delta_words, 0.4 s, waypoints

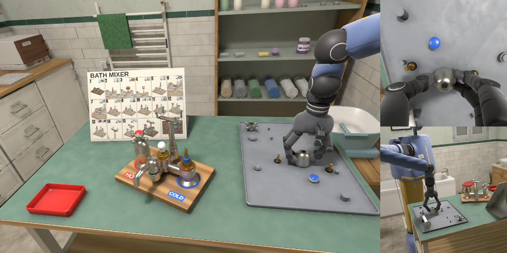R 358 514 580, 0 100 1, -96 0 27, 39, tips 0 -31 176, 15 30 178, -15 30 178. Base. Camera 552, -3 54 84, 100 6 0

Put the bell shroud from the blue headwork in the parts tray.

R left 1 down 2 tipaway 0 close 14t500511497i500490498m500490498 B500500500
